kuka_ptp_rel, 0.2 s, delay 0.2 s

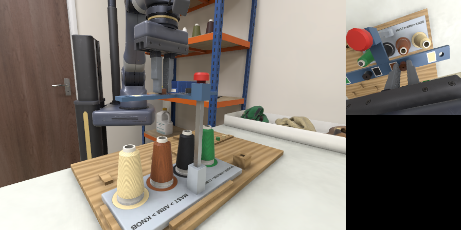R joints 78 46 53 0 80 -21, 176 -558 268, 0 -1 -100, -83 -55 1, 17. Torso joints 547. Base. Camera 150 -935 284, 13 97 -21, 99 -13 2

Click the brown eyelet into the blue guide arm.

GRIP(0.0)
